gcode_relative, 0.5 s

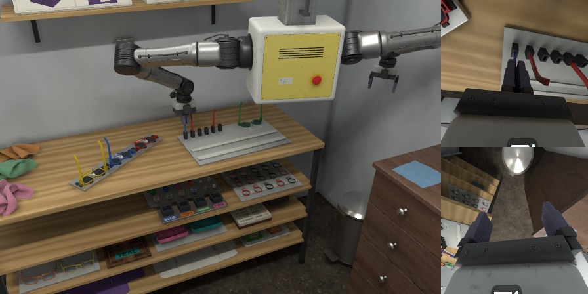R 241 -520 245, 0 0 -100, -57 -82 0, 94. L 297 387 102, 0 0 -100, 29 -96 0, 5. Base. Camera -1389 459 959, 85 -12 -51, -14 -99 0

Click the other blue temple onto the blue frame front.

T2 G91 G1 X-5.3 Y13.8 Z50.3 A0.0 B-0.1 C-8.2 S0.0
